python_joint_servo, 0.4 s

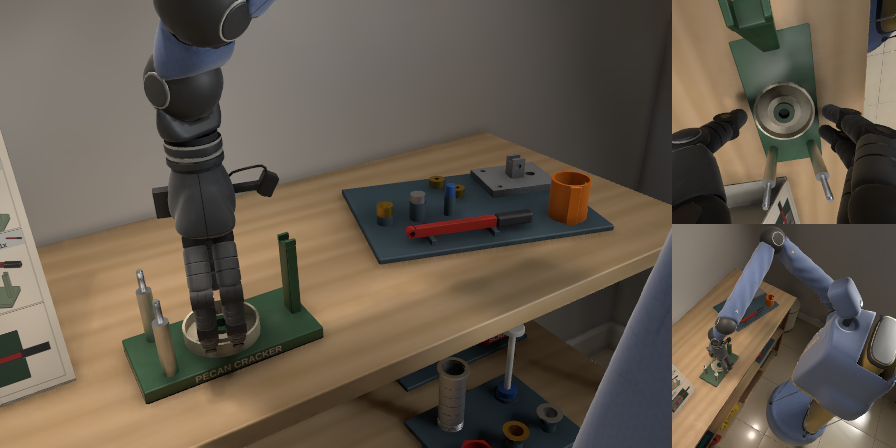R joints 127 -13 -113 102 -51 28 41, 546 315 62, 0 0 -100, -97 23 0, 98, tips 0 -61 177, 15 59 178, -15 60 178. Torso joints 570. Camera -75 464 481, 79 -40 -46, -47 -88 -4
arm.servo_j([2.213, -0.228, -1.976, 1.780, -0.894, 0.493, 0.715])
arm.gripper.move(0.098)
arm.move_thumb(0.000, -0.061, 0.177)
arm.move_index(0.015, 0.059, 0.178)
arm.move_middle(-0.015, 0.060, 0.178)
torso.move(0.570)

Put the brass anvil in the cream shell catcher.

arm.servo_j([2.222, -0.223, -1.968, 1.778, -0.900, 0.505, 0.712])
arm.gripper.move(0.089)
arm.move_thumb(0.000, -0.053, 0.177)
arm.move_index(0.015, 0.051, 0.178)
arm.move_middle(-0.015, 0.052, 0.178)
